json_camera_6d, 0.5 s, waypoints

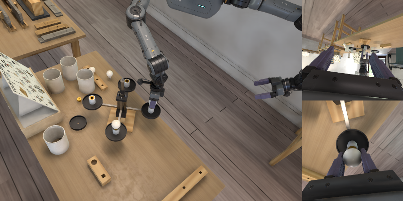R 9 12 1181, -13 62 78, 12 -77 63, 43. L 576 -58 1167, -83 17 53, -26 73 -63, 94. Base. Camera 1145, 12 -62 -77
{"right": {"position": [0.009, 0.012, 1.181], "rotation": [-0.984, -0.174, -0.020, 0.123, -0.766, 0.631], "gripper": 0.043}, "left": {"position": [0.576, -0.058, 1.167], "rotation": [0.498, 0.660, 0.562, -0.258, 0.732, -0.631], "gripper": 0.094}, "base": [0.000, 0.000, 0.000]}

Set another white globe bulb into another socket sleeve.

{"right": {"position": [0.007, 0.013, 1.183], "rotation": [-0.310, -0.766, 0.563, 0.942, -0.165, 0.293], "gripper": 0.033}, "left": {"position": [0.575, -0.058, 1.168], "rotation": [0.498, 0.660, 0.563, -0.258, 0.732, -0.631], "gripper": 0.094}, "base": [0.000, 0.000, 0.000]}
